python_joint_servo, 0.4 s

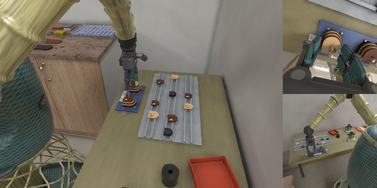R joints 132 -7 54 107 -50 -48 100, 543 235 57, 2 -1 -100, -28 -96 1, 53. Torso joints 528. Base. Camera 535 -573 591, 5 79 -61, 99 -10 -4
arm.servo_j([2.300, -0.127, 0.941, 1.861, -0.872, -0.838, 1.752])
arm.gripper.move(0.053)
torso.move(0.528)
base.move(0.000, 0.000, 0.000)

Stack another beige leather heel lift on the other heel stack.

arm.servo_j([2.330, -0.101, 0.961, 1.864, -0.842, -0.871, 1.727])
